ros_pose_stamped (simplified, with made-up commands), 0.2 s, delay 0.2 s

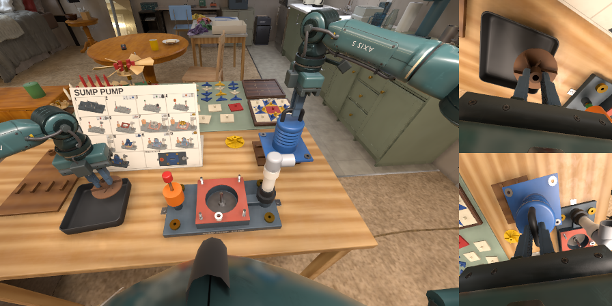R 576 -235 251, 0 2 -100, -100 0 0, 12. L 473 335 106, 1 -1 -100, 22 -97 1, 21. Base. Camera 113 -7 546, 71 -6 -70, -8 -100 0
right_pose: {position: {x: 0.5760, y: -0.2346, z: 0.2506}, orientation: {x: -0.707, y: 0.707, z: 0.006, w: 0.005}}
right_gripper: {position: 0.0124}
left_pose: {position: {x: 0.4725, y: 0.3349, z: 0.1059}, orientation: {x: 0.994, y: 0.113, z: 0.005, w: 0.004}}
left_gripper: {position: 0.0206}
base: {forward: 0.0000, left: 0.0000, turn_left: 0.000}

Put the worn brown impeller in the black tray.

right_pose: {position: {x: 0.5748, y: -0.2341, z: 0.2568}, orientation: {x: -0.707, y: 0.707, z: 0.005, w: 0.006}}
right_gripper: {position: 0.0000}
left_pose: {position: {x: 0.4597, y: 0.3793, z: 0.0783}, orientation: {x: 0.992, y: 0.125, z: 0.006, w: 0.003}}
left_gripper: {position: 0.0116}
base: {forward: -0.0001, left: -0.0001, turn_left: 0.000}
